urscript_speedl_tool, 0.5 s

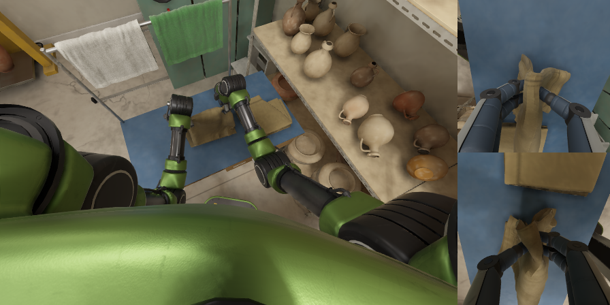R -25 737 522, 0 100 0, 60 0 -80, 4, tips 0 -10 142, 12 11 145, -12 11 144. L -201 737 436, 0 100 0, -44 0 90, 4, tips 0 11 142, 12 -10 144, -12 -11 145. Base. Camera 1719, 0 94 35, 100 0 0

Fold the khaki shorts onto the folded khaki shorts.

speedl(in_tool([0.003, -0.002, -0.012, 0.02, 0.00, 0.00]), a=5) # right
rq_move(255) # right
set_thumb([0.000, 0.000, 0.000]) # right
set_index([0.000, 0.000, 0.000]) # right
set_middle([0.000, 0.000, 0.000]) # right
speedl(in_tool([-0.001, 0.000, -0.011, -0.02, 0.01, 0.00]), a=5) # left
rq_move(255) # left
set_thumb([0.000, 0.000, 0.000]) # left
set_index([0.000, 0.000, 0.000]) # left
set_middle([0.000, 0.000, 0.000]) # left
set_base([0.000, 0.000, 0.000])
